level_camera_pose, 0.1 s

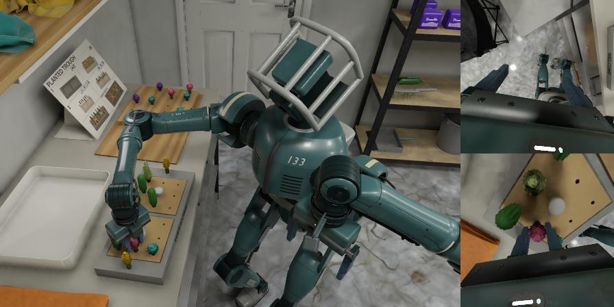R -264 878 599, 0 100 1, 69 0 73, 31. L 182 608 397, 0 100 0, -70 0 71, 110. Base. Camera 960, 1 66 75, 100 -2 0
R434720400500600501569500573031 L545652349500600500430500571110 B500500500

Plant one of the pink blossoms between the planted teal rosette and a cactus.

R434721400500600501569500573000
